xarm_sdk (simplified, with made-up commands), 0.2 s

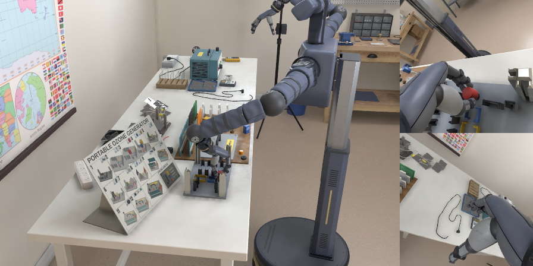R 362 -411 441, 0 0 -100, 100 0 0, 96, tips 15 -12 123, 21 106 124, 4 106 125, -13 107 122, -28 104 102. L 338 540 51, 0 0 -100, 71 71 0, 19, tips 15 -28 124, 24 -63 126, 6 -63 125, -10 -43 56, -22 -42 51. Base. Camera -45 1949 909, 29 -86 -42, -95 -32 0
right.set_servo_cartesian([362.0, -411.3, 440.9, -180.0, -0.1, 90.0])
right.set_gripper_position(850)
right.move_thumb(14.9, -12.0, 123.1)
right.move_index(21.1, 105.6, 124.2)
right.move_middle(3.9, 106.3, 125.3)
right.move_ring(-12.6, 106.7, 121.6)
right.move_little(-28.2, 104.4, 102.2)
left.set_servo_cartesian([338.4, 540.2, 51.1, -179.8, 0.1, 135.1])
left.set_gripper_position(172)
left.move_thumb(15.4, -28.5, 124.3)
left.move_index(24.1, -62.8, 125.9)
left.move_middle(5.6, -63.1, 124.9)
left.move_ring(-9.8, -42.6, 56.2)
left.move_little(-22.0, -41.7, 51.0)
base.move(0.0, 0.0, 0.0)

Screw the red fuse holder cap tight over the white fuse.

right.set_servo_cartesian([361.5, -410.7, 441.2, -180.0, 0.0, 90.0])
left.set_servo_cartesian([337.2, 540.8, 51.0, -179.8, 0.1, 134.6])
left.set_gripper_position(36)
left.move_thumb(16.4, -34.5, 123.3)
left.move_index(23.1, -57.8, 124.8)
left.move_middle(5.6, -61.1, 123.9)
left.move_ring(-9.9, -42.9, 56.1)
left.move_little(-21.5, -41.1, 51.6)
base.move(0.1, 0.0, 0.0)
